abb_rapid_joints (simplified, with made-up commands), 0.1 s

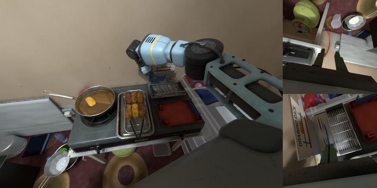R joints 127 16 -111 45 84 -100 -41, 660 -310 734, -19 -50 -84, -94 35 -1, 3. L joints 46 87 -75 135 -31 -43 -79, 350 345 591, 71 -15 -69, 20 98 0, 32. Torso joints 248. Base. Head -24 49. Camera 233 -32 1145, 60 -27 -75, -41 -91 0
T_ROB_R: MoveAbsJ [127.1,16.0,-110.8,45.2,83.6,-100.2,-41.2], v10, fine, tool0;
T_ROB_R: g_MoveTo 2.6;
T_ROB_L: MoveAbsJ [46.1,87.3,-75.0,135.4,-30.9,-43.1,-78.6], v10, fine, tool0;
T_ROB_L: g_MoveTo 31.8;
Set_torso [248.1];
Set_base [0.0,0.0,0.0];
Set_head [-24.0,48.7];

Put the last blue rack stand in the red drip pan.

T_ROB_R: MoveAbsJ [128.0,20.1,-107.7,52.8,87.5,-106.4,-26.3], v400, fine, tool0;
T_ROB_R: g_MoveTo 0.3;
Set_base [-0.1,0.2,0.0];
